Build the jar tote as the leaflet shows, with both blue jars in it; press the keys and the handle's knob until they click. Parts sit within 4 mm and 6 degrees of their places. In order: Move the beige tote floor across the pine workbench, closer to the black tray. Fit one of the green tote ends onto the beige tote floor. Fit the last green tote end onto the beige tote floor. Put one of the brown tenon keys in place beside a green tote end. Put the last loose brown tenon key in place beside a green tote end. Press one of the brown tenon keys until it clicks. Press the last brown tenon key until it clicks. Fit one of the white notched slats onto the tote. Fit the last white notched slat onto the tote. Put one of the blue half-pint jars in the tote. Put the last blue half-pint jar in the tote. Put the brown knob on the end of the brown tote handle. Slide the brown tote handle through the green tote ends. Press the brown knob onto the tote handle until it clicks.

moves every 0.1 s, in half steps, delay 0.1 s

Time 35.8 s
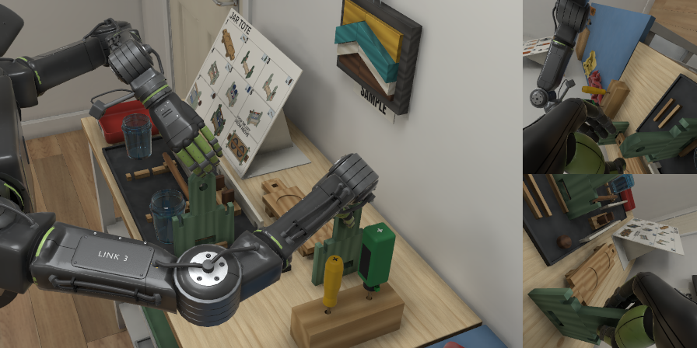C535 R545693485542588522445506584010t515532624i521557626m504556626r488555622l472553609e486658406 L476673501545587520460500592036t515479624i521428626m504427625r488427622l472425609e424649584

Rt497519493r500497499l501499500 L497512501
L498510499
L498506499
L498504499
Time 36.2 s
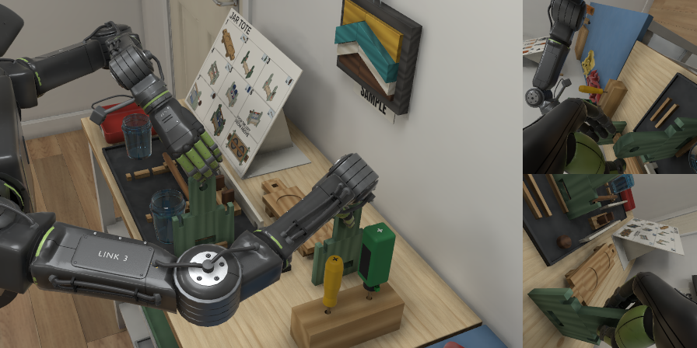C535 R545693485542588522445506584010t515532624i521557626m504556626r487554622l472553609e486658406 L476676501545587520460499592036t515479625i521428626m504427625r488427622l472425609e424651584

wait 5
R497496501
hold
hold
R496498501
hold
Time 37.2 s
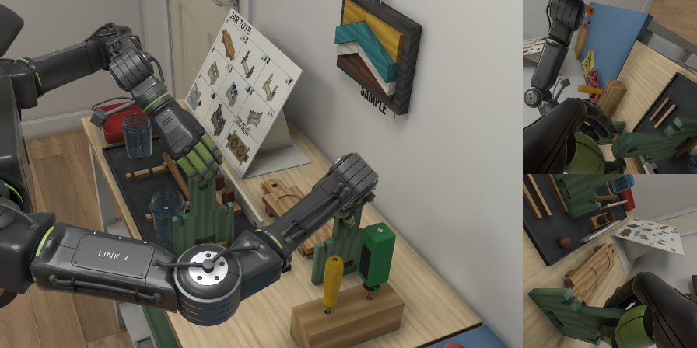C535 R545693486542588522445506584010t515532624i521557626m504556625r487554622l472553609e486658406 L476677501546587520460500592036t515479625i521428626m504427625r488427622l472425609e424652584

L498502499
R496496501501500498500 L498514499
R495496503503500497500 L496528499
R494498506 L497536501
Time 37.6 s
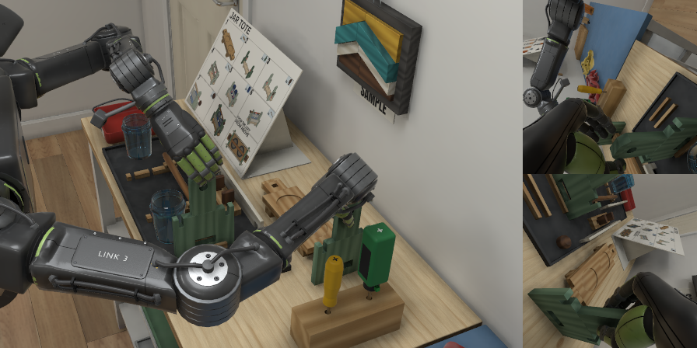C535 R544693486543588522445506584010t515532624i521557626m504556625r487554622l472553609e486658406 L476679501546587520460500592036t515479625i521428626m504427625r488427622l472425609e424652584

R493498508 L497538501
R492498512t498519493r501496499l502499500 L498536499
R489496515 L498532499
R485496520 L498530499
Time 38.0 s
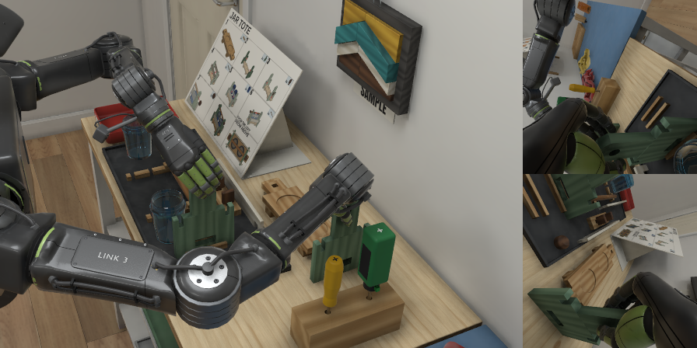C535 R544694487544587523445505584010t515532624i521557626m504556626r487554623l472553609e486658406 L476687501545587520460499592036t515479625i521428626m504427625r488427622l472425609e423658585

R483496526 L496526501
R484496528 L496514501
R484496528t498520493i500489496l499499499e500496513
R483496526e501494511
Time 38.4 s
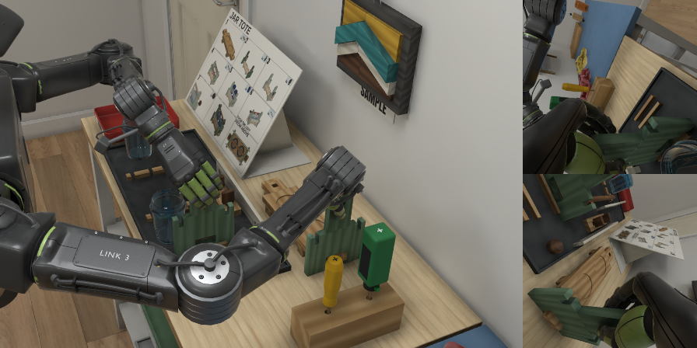C535 R541694493544587523445505584010t515531624i521557626m504556625r488554623l474553609e486659408 L476692501546587520460500592036t515479625i521428626m504427625r488427622l472425609e422661585

R484496524502500501500e501498511 L498498499
R489496513
hold
R498496499
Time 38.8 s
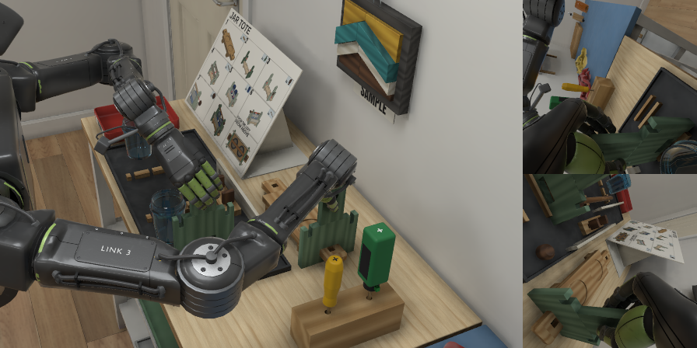C535 R538694497543587523446505584010t515531624i521557626m504556625r488554623l472552609e487658410 L476692501546587520460500592036t515479625i521428626m504427625r488427622l472425609e422661585

hold
Rt499515495i499492497m500497498r500497499 Lt500495500i500506500m500505500r500505500l500504500
Rt499505499i500497499m500499500r500499500
Rt500499500i500501500m500501500r500501500l500501500 Lt500495500i500506500m500505500r500505500l500505500
Rt500497500i500503500m500503500r500503500l500502500 Lt500495500i500506500m500505500r500505500l500505500
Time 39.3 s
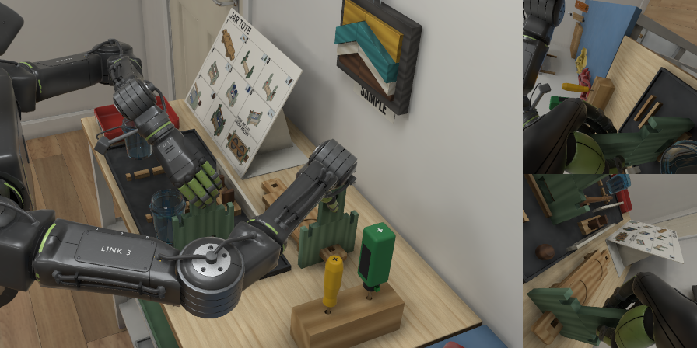C535 R538693497543587523445505584011t516530625i521557626m504556626r488554623l472552609e487658410 L476692501546587520460500592027t515475625i521433626m504432625r488431622l472429609e422661585

Rt500496500i500505500m500505500r500505500l500506500 Lt500495500i500506500m500505500r500505500l500505500
Rt499487499i500516499m500511499r501517500l500519500 Lt500495500i500507500m500505500r500505500l500506500
Rt500491500i500513500m500512500r500514499l499518501 Lt500496500i500507500m500505500r500505500l500506500
Rt500497500i500508500m500510500r500508499l500512500 Lt500495500i500507500m500505500r500505500l500506500
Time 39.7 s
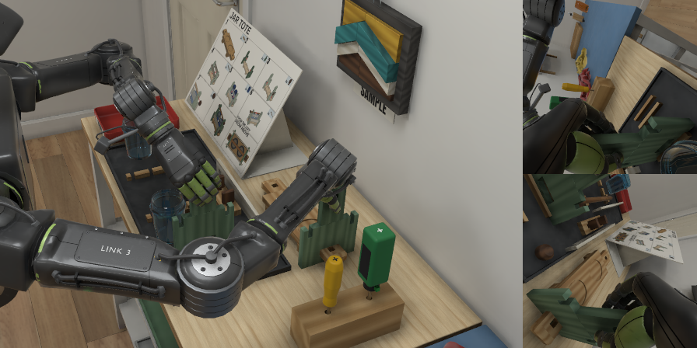C535 R538693497543587523445505584030t515521624i521568625m504565625r488566623l472566609e487658410 L476692501546587520460500592015t515469625i521441626m504438625r488438622l472436610e422661585

Rr500505499l500505500 Lt499500500i500501499m500505500r500505500l500506500
Lm500505500r500505500l500506500
Rr500502500l500502500 Lt500497499i500502499m500501500r500507500l501507500
Lt501487497i500508499m500501499r500507500
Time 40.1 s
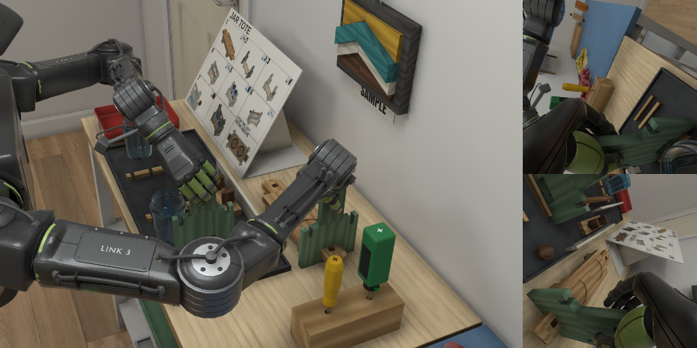C535 R538693497543587523446505584036t515521624i521573626m504572625r488573622l472574609e487658410 L476692501546587520460500592013t515471625i521442626m504443626r487444622l472443610e422661585

Lt502479494i499512497m500502498r500503499
Lt502474491i499513495m500505497r501505498l500502499
Lm500504498
Lt502476491r501504498
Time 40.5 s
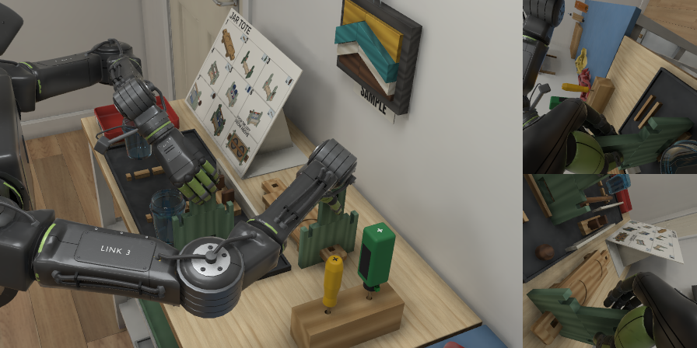C535 R538693497543587523446505584036t515521624i521573626m504572625r488573622l472575609e487658410 L476692501546587520461499592010t515469625i521444626m504444624r487445623l472446609e422661585

R498498499 Lt502476492
Lm500503499
hold
hold
L501498498
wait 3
R498478499 L498482499
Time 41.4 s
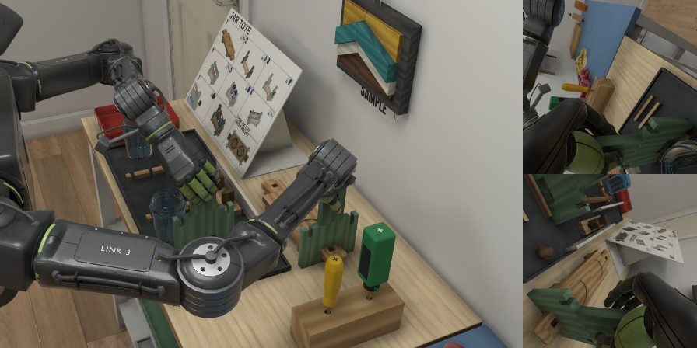C535 R538693497543587523446505584036t515521624i521573626m504572625r488573622l472575609e487658410 L476692501545587520461499592010t515469625i521444626m504444625r487445622l472446609e422661584

R497456501 L498464499
R497438501 L502450501
R496436499 L508448507
R496444499501506504500 L531452527503498497500
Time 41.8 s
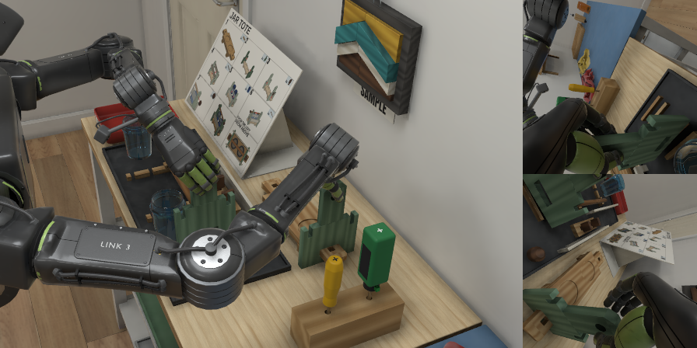C535 R539684498544587523446505584036t515521624i521573626m504572625r488573622l472575609e487654410 L476685501546587520461499592010t516468625i521443626m504444625r488446622l472447609e423657584

R496458501501512509500 L553460545504494493500i499515495e491472510
R493470502504520512500 L560472554505494491500
R489476501507526517500 L556480559504496493500
R481480500508530520500e499490478 L544480569503496497500
